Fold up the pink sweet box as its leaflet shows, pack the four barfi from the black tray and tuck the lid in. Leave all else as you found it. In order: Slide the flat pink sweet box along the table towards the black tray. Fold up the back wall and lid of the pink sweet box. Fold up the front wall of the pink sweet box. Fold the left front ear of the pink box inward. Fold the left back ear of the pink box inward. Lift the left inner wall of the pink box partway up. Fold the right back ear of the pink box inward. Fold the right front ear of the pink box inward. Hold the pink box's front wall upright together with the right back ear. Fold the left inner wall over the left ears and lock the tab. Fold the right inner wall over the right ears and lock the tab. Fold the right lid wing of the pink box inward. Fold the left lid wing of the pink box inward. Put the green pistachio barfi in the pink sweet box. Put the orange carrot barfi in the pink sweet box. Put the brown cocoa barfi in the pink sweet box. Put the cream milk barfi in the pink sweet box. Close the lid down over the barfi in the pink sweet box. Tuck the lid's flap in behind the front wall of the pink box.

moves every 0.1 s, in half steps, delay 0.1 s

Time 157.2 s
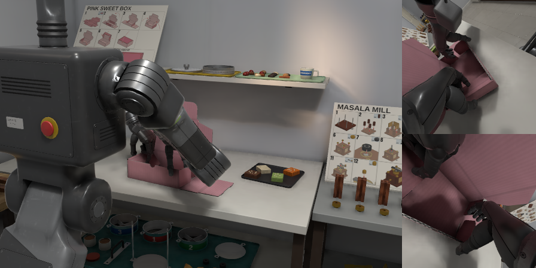C515 R482618579521593469556515582086t515492624i524593625m501592625r487586622l473588609e504589512 L444619607487599506413486547023t515479625i515425626m506457574r490460566l478460560e358558591

L496508500511500521500
Li501502499
L498500500502500502500
hold
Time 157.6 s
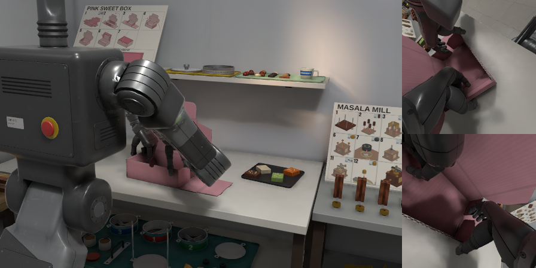C515 R482618579521593469556515582085t515492624i524593625m501592625r487586622l473588609e504589512 L443620607476596513415473545022t515479625i515428625m506457574r490460566l478460560e363555592

hold
L496500498t500494500i500499500
L494500500500500498500
L492500502
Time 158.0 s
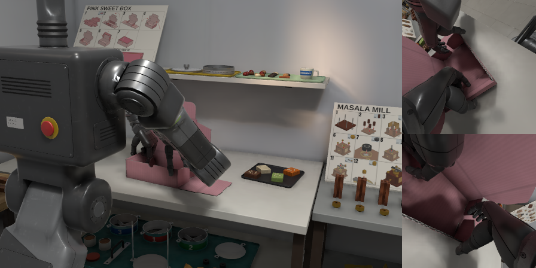C515 R482618579521593469556515582085t515492624i524593625m501592625r487586622l473588609e504589512 L443620607476596513415473545019t515476625i515427625m506457574r490460566l478460560e363555592

L490500501t500495500i500499500
L492500502498498500500t500495500
L492500502t500495500i500499500
Lt500496500
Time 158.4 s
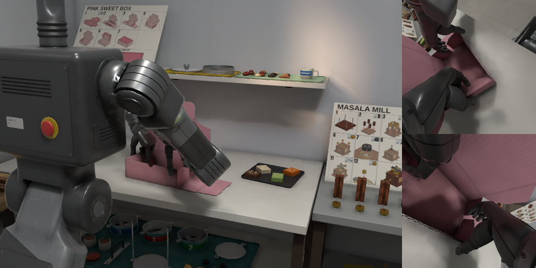C515 R482618579521593469556515582085t515492624i523593625m501592625r487586622l473588609e504589512 L442620608477597512414474545014t515470625i515425625m506457574r490460566l478460560e362555592

Lt500495500i500499500
L498500498
Lt500495499
Lt500494498i500507500m500500499r500500499
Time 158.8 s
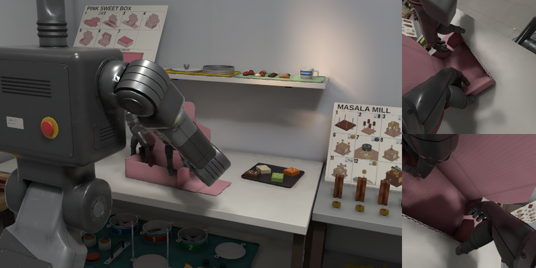C515 R482618579521593469556515582085t515492624i523593625m501592625r487586622l473588609e504589512 L441620608477597512414474545011t515466625i515423625m506457574r490460566l478460560e361556592

Li501508500m500500498r500500498l501500498
Lt501493498i501510499m500500497r500500497
Lt501491497i501510498m500500497l500500498
Lt501490497i501510498m500500497r500499498l500500498
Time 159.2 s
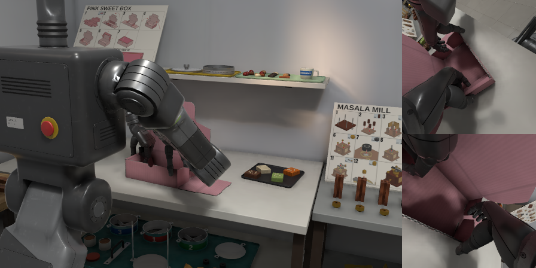C515 R482618579521593469556515582085t515492624i523593625m501592625r487586622l473588609e504589512 L441621608477597512414474545008t515464624i515427625m506457572r490460564l479460558e361556592

Lt501489496i501509498r500499498
Lt501488496i501510498m500500498l500500498
Lt501487496i501511498r500499498
Lt501486495i501512497
Lt502485494i502513497m500500499
Lt502483494i502514497l500499499
Lt502482494i502515497m500499499r499500499
Lt502481493i502516496m500499499
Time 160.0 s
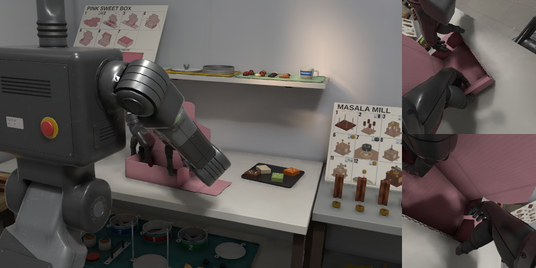C515 R482618579521593469556515582085t515492624i523593625m501592625r487586622l473588609e504589512 L441621608477597512414474545005t516463624i516429625m506456568r490458560l478460555e361556592

Li502517496m500500499r500500499l501500499
Lt502479491i502518495m500500499r500500499
Lt502478491i502519495m500500499
Lt502477490i502520494m500500499r500499499l500500499
Lt503476490i503521494m500500499r500499499
Lt503475489i503522493m500500499r500499499
Lt503474489i503523493r500500499l500499499
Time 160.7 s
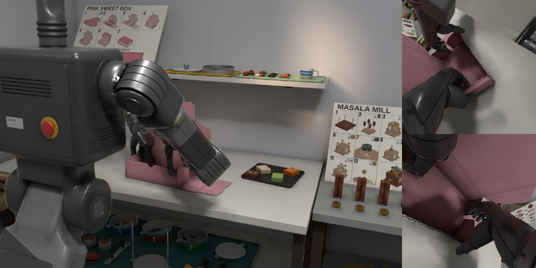C515 R482618579521593469556515582085t515492624i523593625m501592625r487586622l473588609e504589512 L441621608477597512414474545005t515463624i515430625m506456566r490458559l478459553e361556592

hold
Lt503473487i504524492m500500499r500500499
Lt503472487i504525492
Lt504471486i504525491m500499498r500499499
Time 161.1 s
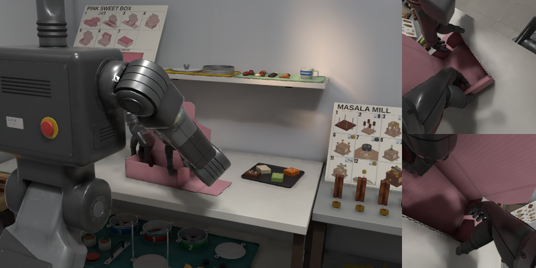C515 R482618579521593469556515582085t514492624i524593625m501592625r487586622l473588609e504589512 L441621608477597512414474545004t515462624i515431624m506456565r490458558l478459552e361556592

Lt504471486i504526491l500500499
Lt503470485i504526490r500499499
hold
Lt503471485i503520492
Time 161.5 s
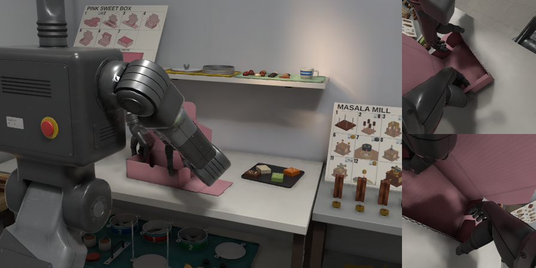C515 R482619579521593469556515582085t514492624i524593625m501592625r487586622l473588609e504589512 L441621608477597512414474545000t516458623i517439623m506455563r490457557l478459551e361556592

Lr500500499
hold
Li502521491
hold
hold
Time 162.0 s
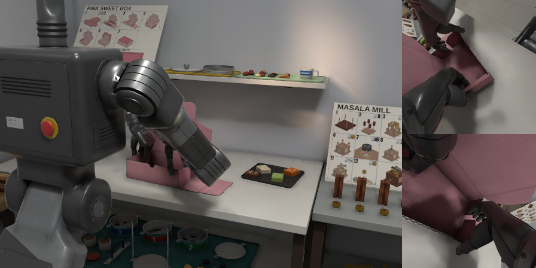C515 R482619579521593469556515582086t514492624i524593625m501592625r487586622l473588609e504589512 L441621608477597512414474545000t516457623i516438623m506455563r490457556l478459551e361556592

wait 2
L500498498495500486500t503478489i503516494
L498496500487500475500t502482492i502512496
R498500498 L496496502486500471500t502485493i502509497
L496496502487500475500t501487495i501507498m500501500
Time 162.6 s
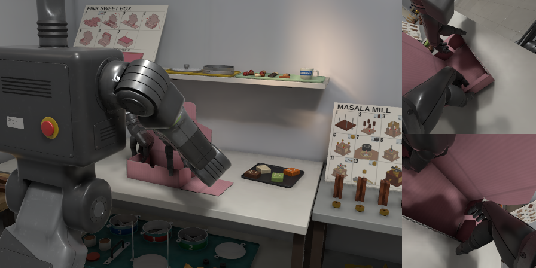C515 R482619579521593469556515582086t514492624i524593625m501592625r487586622l473588609e504589512 L441621608485598508413483546000t516457623i516438623m506454563r490457556l478459551e358558591

L496500500491500479500t501488495i501505499e478512493
L498504500493500486500t501488496i501504499
L498512500495500490500t501489496i501503499
L498520498494500492500
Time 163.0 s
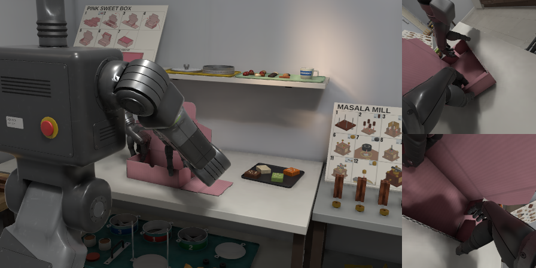C515 R482619579521593469556515582086t514492624i524593625m501592625r487586622l473588609e504589512 L441620608499600501412498547000t516459623i516438624m506454563r490457556l478459551e353560589

L498526498i500502500
L498530498i500503499
Lt500488496
Rt501494498i497513499m503515499r500522499l499518492 L496528498496498502500t500488496
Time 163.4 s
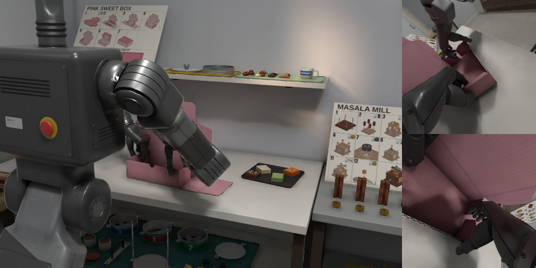C515 R482619578521593469556515582086t515493624i524594625m501593625r487586622l473588609e504589512 L441621608504600500412503547000t516460624i517439623m506454561r490457556l478459551e352562589

Li500501500
Rt500502501i497504500m502504500r501508499l500506497
Rt500500501i497503499m503502500r501502500l500501499 L494526500498500502500
Rt500498499i496505498m504504500r500504499l500503498
